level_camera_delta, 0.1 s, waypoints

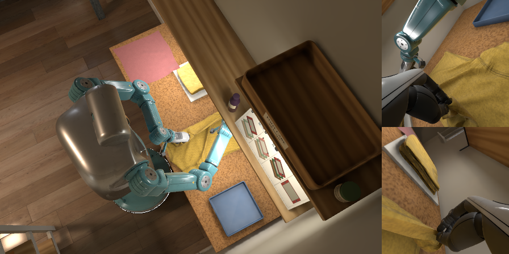R 208 1641 619, 33 89 32, -5 -32 95, 0, tips 15 42 123, 21 56 125, 4 53 124. L -55 1605 433, -2 100 9, -98 0 -21, 0, tips 7 -50 120, 18 -52 125, 3 -55 126. Base. Camera 1698, -1 95 30, 100 1 0

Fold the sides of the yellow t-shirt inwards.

R505513489503500501500t501508497i499492497m500499500 L511526479502501500500t511483492i502516493m502510495
